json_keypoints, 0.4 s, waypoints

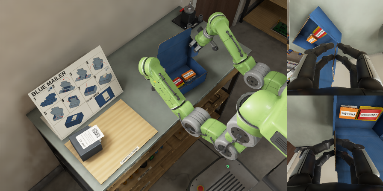R 624 -115 190, 37 3 -93, -7 100 0, 0, tips 18 -7 144, 18 6 143, -18 6 143, -18 -6 144. L 612 161 168, 29 -42 -86, 67 73 -13, 7, tips 18 13 145, 18 -10 145, -18 -9 145, -18 9 145. Base. Camera -70 756 1338, 44 -33 -83, -60 -80 0
{"right": {"points": [579.2, -117.9, 301.1, 624.7, -124.8, 189.8, 623.3, -104.9, 189.8], "thumb": [18.3, -6.6, 143.5], "index": [18.4, 6.5, 143.3], "middle": [-18.4, 6.4, 143.2], "ring": [-18.4, -6.4, 143.9]}, "left": {"points": [577.3, 210.9, 271.9, 620.7, 170.7, 166.7, 602.6, 150.8, 170.3], "thumb": [18.4, 13.0, 144.8], "index": [18.4, -10.1, 144.6], "middle": [-18.4, -9.3, 145.1], "ring": [-18.4, 8.5, 144.8]}, "base": [0.0, 0.0, 0.000]}

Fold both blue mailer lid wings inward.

{"right": {"points": [579.1, -118.0, 300.7, 624.6, -125.2, 189.4, 623.2, -105.3, 189.4], "thumb": [18.3, 7.6, 136.3], "index": [18.4, -16.2, 129.5], "middle": [-18.4, -18.6, 126.5], "ring": [-18.4, 17.7, 129.6]}, "left": {"points": [578.7, 211.8, 271.3, 619.6, 168.9, 166.5, 606.3, 154.3, 169.2], "thumb": [18.4, 11.5, 143.7], "index": [18.4, -8.4, 143.7], "middle": [-18.4, -6.0, 143.2], "ring": [-18.4, 5.2, 143.3]}, "base": [-0.1, 0.0, 0.000]}
